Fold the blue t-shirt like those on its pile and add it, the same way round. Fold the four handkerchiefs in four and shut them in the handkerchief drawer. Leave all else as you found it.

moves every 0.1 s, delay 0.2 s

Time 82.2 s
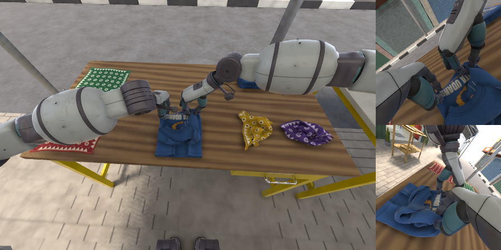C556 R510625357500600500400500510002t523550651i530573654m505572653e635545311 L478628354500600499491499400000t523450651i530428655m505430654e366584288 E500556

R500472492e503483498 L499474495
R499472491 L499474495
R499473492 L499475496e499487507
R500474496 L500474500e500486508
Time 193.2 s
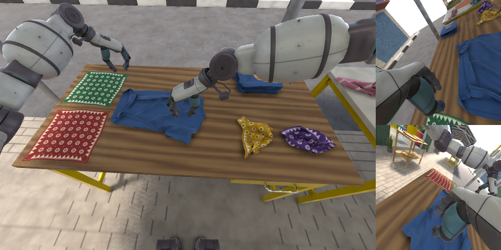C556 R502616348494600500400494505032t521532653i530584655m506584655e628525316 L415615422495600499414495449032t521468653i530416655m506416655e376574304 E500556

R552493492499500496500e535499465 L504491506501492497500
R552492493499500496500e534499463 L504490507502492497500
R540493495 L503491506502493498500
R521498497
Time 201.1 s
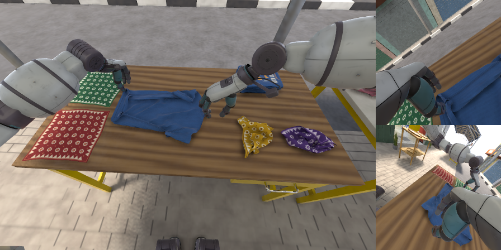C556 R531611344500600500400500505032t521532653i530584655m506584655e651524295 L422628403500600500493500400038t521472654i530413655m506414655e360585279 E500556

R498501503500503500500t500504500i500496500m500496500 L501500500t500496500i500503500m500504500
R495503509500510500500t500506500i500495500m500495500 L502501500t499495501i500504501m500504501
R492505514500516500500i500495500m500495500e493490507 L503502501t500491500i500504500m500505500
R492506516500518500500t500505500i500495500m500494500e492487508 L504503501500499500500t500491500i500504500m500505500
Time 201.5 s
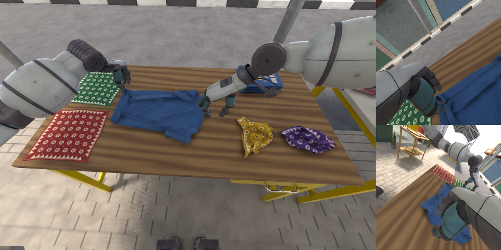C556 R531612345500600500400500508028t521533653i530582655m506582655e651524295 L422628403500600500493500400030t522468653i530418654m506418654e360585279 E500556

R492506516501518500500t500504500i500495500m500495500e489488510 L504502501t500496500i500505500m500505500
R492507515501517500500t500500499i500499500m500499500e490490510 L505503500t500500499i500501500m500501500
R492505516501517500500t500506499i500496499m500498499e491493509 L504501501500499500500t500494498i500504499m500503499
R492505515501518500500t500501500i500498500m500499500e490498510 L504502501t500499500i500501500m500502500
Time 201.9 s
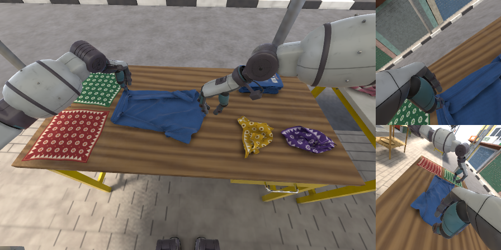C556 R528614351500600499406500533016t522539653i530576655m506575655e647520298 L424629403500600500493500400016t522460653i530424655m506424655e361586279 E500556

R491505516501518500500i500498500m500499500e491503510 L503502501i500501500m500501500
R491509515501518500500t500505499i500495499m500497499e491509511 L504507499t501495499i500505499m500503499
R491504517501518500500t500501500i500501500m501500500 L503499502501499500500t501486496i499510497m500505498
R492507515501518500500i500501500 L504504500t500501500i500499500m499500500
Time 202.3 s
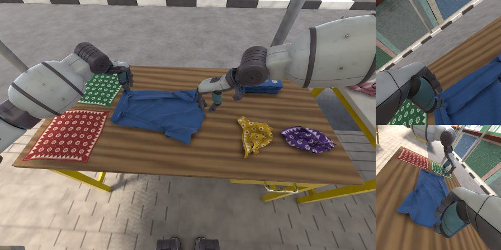C556 R524618358500600499417501555013t522541653i530574655m506575655e643520303 L426631404500600500494500400013t521459653i530425654m506426654e362587281 E500556

R492507515501517500500t500498501m500501501 L505503500500499500500t500501500i500499500m500500501
R492506516501517500500 L505501501t499508503i500494502m500497501
R492506516501518500500 L504502501
R491506516501518500500e486512514 L503502501500499500500i500498501
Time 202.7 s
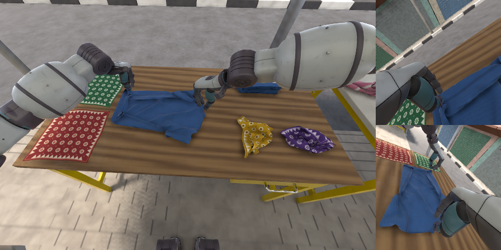C556 R521620365500600499433501574012t522542653i530574654m506574655e639525307 L427631404500600500496500400007t522455652i530428653m506427654e363588281 E500556

R491506515501518499500 L503502501
R491506515501518499500 L504502501
R491506516501518500500 L504501501
R492507515501517500500 L504503500500499500500
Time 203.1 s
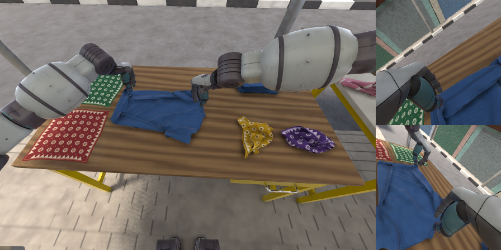C556 R517622371500600499454501589012t522542653i530574654m506574655e634529312 L429631404500600500497500400012t521458653i530426655m506426654e364589282 E500556

R492506515501517499500e480508515 L504503501
R491506515501518499500e475506517 L504502501
R491507515501518499500 L504502501500499499500
R491508515500517499500 L504503500
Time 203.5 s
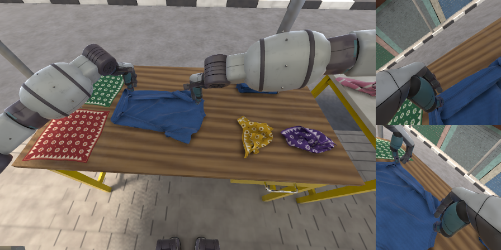C556 R514625377500600500478500598012t522542653i530574654m506574655e626534318 L430632405500600500498500400012t521458653i530426655m506426654e365590283 E500556

R492506516500517500500 L504502501
R492506516501518500500e475507514 L504501501
R492507515501518499500 L504502501500499500500
R491506515500517499500 L504502500
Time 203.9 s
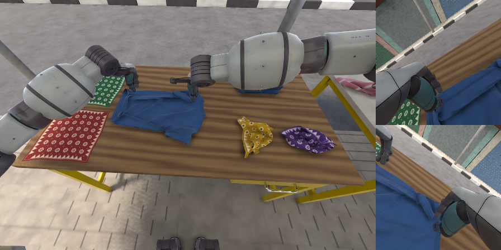C556 R510628384499600499503501600012t522542653i530574654m506574655e617538325 L432633405501600500498500400012t521458653i530426655m506426654e366590283 E500556

R491506515500517499500 L503502501
R491507515500517499500 L504502501500499500500
R491507515501517499500e470507512 L504502501
R492506515501518499500 L504502500
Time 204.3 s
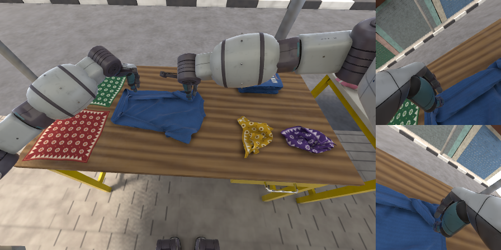C556 R507630390499600499528501596012t522542653i530574654m506574655e606542330 L434634406501600500499500400012t521458653i530426655m506426654e368591284 E500556

R493505511501514499500 L503501500
L502501500
R499500501500501500500
hold
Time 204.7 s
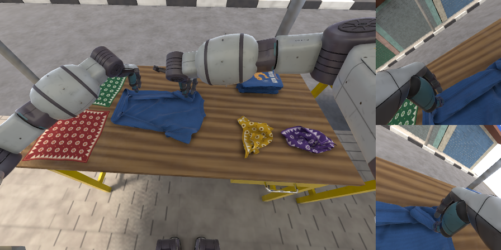C556 R504632396500600500549500587012t522542653i530574654m506574655e595545334 L435635405501600500500500400012t521458653i530426655m506426654e369592285 E500556

hold
R500506502496500502500 L499506500
R499513503492501505500 L499512500501499501500
R499516504490501506500 L500515499
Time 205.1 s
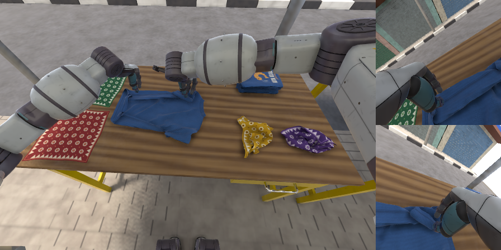C556 R504632396500600499548501587012t522542653i530574654m506574655e594545334 L435635406501600500500500400012t521458653i530426655m506426654e369592285 E500556

R499516503490500506500 L501514499
R499515503490500506500e500508499 L500514499
R499514502490500506500 L500513499
R499509501494500504500 L500508500
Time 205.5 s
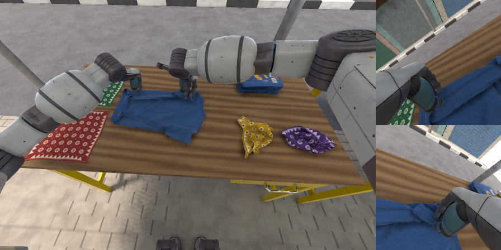C556 R503639396492599485548517586012t522542653i530574654m506574655e594550333 L435641405500600501501501400012t521458653i530426655m506426654e369594283 E500556

hold
hold
R500500500500500500500
hold
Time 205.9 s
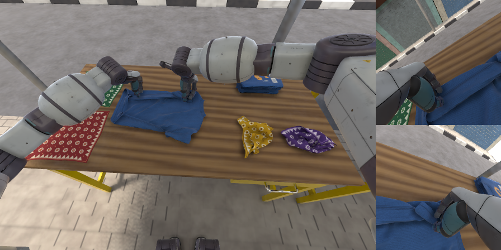C556 R502642397487597478548526584011t522542653i530574654m506574655e594552333 L435644405500600501501501400012t521458653i530426655m506426654e370596283 E500556

L499501500
R500501500i500501501
R499501499m500501499 L500501500
L500501500
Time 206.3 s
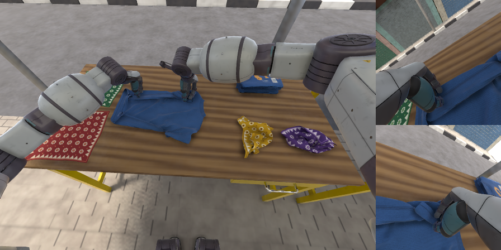C556 R502642397487597478548526584011t522542653i530574654m506574655e594552333 L435644405500600501501501400012t521458653i530426655m506426654e370596283 E500556

L500502500499500500500
L499502500
R499501500499500500500m500500501
L500502500
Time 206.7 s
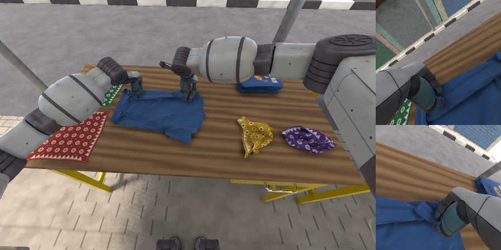C556 R502642397487597478548526584012t522542653i530574655m506575654e594552333 L435644405500600500501500400012t521458653i530426655m506426654e370596283 E500556

hold
hold
Ri500501500
Rm500499500
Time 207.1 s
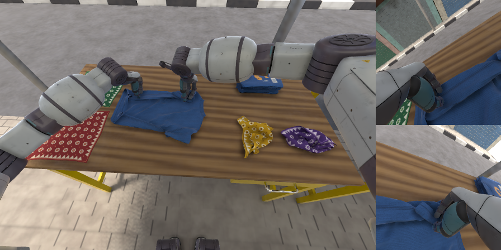C556 R502642397487597477548526584012t522542653i530574655m506574655e594552333 L435645405500600500501500400012t521458653i530426655m506426654e370596283 E500556

hold
Lt500501500
R498501496 L499501499
R496501493 L500501497
R495500491 L500501496
R494499491m500501500 L500501495t500501500
R494499492i500500499 L499501495
R495500492 L500501496
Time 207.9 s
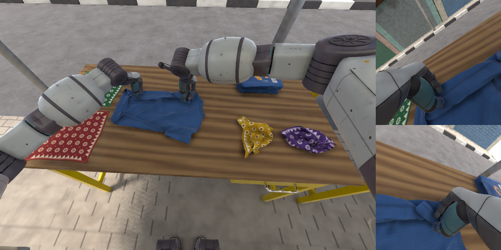C556 R501641394487597477548526584012t522542653i530575655m506574655e594552333 L435645404500600500501500400012t521458653i530426655m506426654e369596282 E500556

R495500492 L500501496
R495500492 L500501496
R495500492i500500501 L500501496
R495501491 L500501496
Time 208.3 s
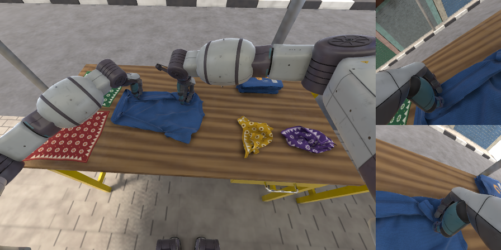C556 R499641391487597477548526584012t522542653i530574654m506575655e594553333 L435645402500600500501500400011t521458653i530426655m506426654e369596281 E500556

R494501491 L500501495t500502500
R494501491 L500501495
R495501491 L500501496
R495501491i500499500 L500501496t500502501
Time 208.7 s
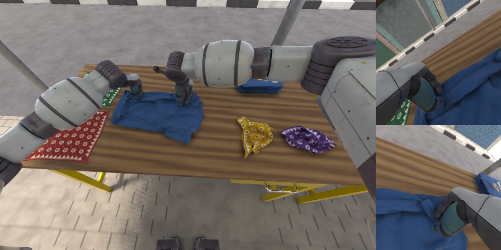C556 R496641387487597477548526584012t522542653i530575655m506575655e593553333 L435645400500600500501500400011t521457653i530426655m506426654e368596280 E500556

R496500491 L500501496
R497500492 L500501495t500498500i500503500m500501500
R498500492 L500501495t501496499i500504499m500502500
R499500492i500500499 L500501495
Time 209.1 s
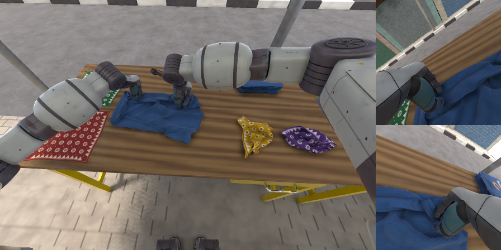C556 R495641383487597477548526584012t522542653i530574655m506575655e593554333 L435645399500600500501500400012t521458653i530426655m506426654e367596279 E500556

R499500491 L500501496t500499500
R499501492 L500501496t500502501i500499500
R498501492 L500500496
R498501491i500500501 L500501496
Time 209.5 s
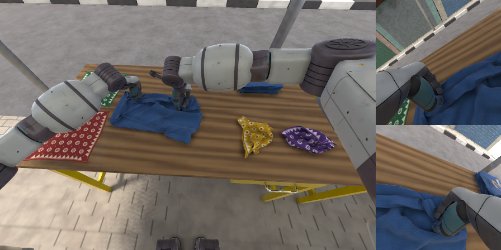C556 R494641380487597477548526584012t522542653i530574654m506575655e594554333 L435645397500600500501500400004t522453652i530430654m506428654e366596277 E500556

R498501491 L500501496
R498501492 L500501496t500503500
R498501492m500499500 L500501495
R498501491 L500501495t500503501i500500501
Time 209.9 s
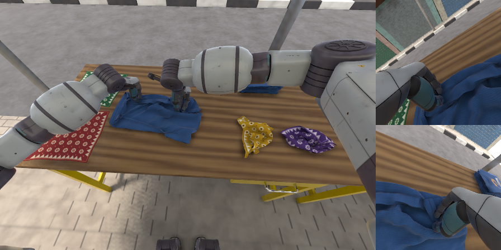C556 R493642376487597477548526584012t522542653i530574655m506575655e594555333 L435645395500600500501500400006t522454652i530428654m506428654e365596276 E500556

R499500491 L500501496
R499499492 L500501496
hold
Lt500501500
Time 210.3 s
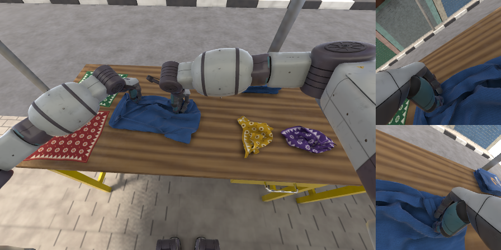C556 R493642373487597477548526584012t522542653i530574655m506574654e594556332 L435645393500600500501500400007t522455653i530428655m506428654e364596275 E500556

hold
Ri500501499m500501500
R500498500t500499500i500502499 L500499500
R500486500t500495500i500506499m500505500 L500487500t500504501i500497500m500497501
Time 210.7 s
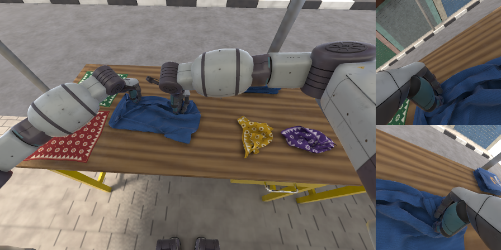C556 R492641372487597477548526584012t522542653i530574655m506574655e594556332 L435645392500600500501500400007t522455652i530428655m506428654e364596275 E500556

R500474500501499500500t500498500i500502500m500502500e503484501 L499475500t500503501i500498500m500498501
R502476502504494499500t500496500i500503501m500504500 L494475500t500506501i500494500m500495501
R505487502506489498500t500494500i500505501m500506500 L488486500t500508500i500492500m500492500
R506495503506486498500t500491500i500509500m500509500 L485494501t500511500i500489500m500490500
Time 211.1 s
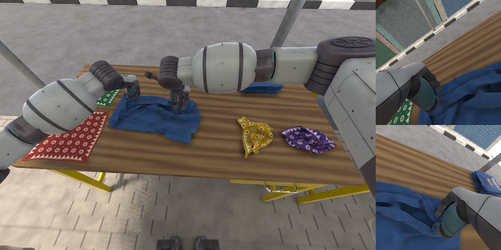C556 R492635372488597478547525585018t521539653i530578654m506577654e595553332 L435639392500600500501500400012t522458653i530426655m506426655e363594275 E500556

R506494505507485498500t500491500i500509500m500509500 L485493502t500511500i500489500m500489500
R507495504507486498500 L485492502m500493500
R507494503507486499500e514490496 L485492501
R507493504507486499500e515489495 L485493500
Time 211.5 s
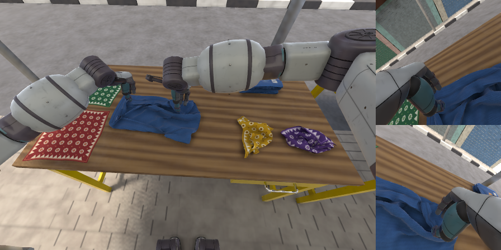C556 R495632374495599486529515595036t521530653i530587654m506587654e599549332 L429636393500600500501500400035t521470653i530414655m506414655e361591274 E500556

R507494504507486499500t500499500e516492494 L485493500
R506494504507486499500e515492494 L485493501
R507496502506487498500 L486494501
R504496502504491499500 L491496501
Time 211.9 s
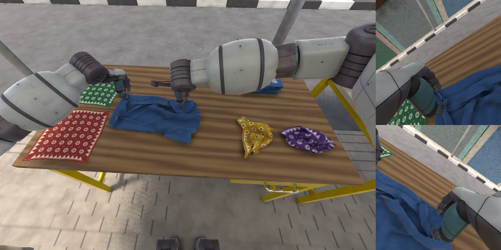C556 R498629376499600496509505599039t521528653i530588655m506588654e605545330 L423632393500600500501500400040t521472653i530412655m506412655e357588272 E500556

hold
hold
hold
R501501484500496500500t500502500i500498500m500498500 L498499487500507500500
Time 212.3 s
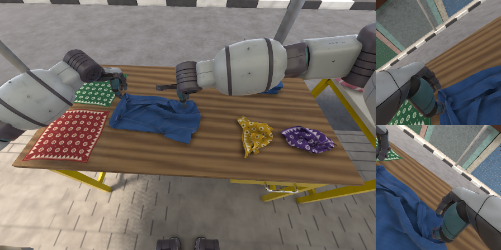C556 R500628376500600500499500600040t521528653i530588655m506588654e609543328 L419631393500600500501500400040t521472653i530412655m506412655e356586271 E500556

R501502468500491500500t500503500i500499500m500499500e514500493 L495498473500514500500t500502500i500498500m500498500
R502502458500488500500t501507499i500496499m500498499e517500491 L493497465500517500500
R502501458500488500500t500501500i500499500m500499500e516499491 L494497465500517499500t500502500
R502503460499488500500t500504499i500497500m500498500e515500492 L494499466499517499500
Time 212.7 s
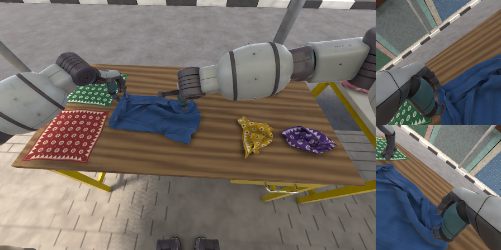C556 R500629368500600501490500600037t521530653i530587655m506587654e612543326 L418631386499600500489500401041t521473653i530411655m506411655e352584266 E500556

R501504462499488500500t500498500i500501500m500500501e515501492 L493500467499517499500
R501504461499488500500i500500501m500499500e514502492 L493500467499517499500
R501501460499488500500i500501500e512500492 L493498467499517499500
R502503459499488500500e511500493 L494499466499517500500
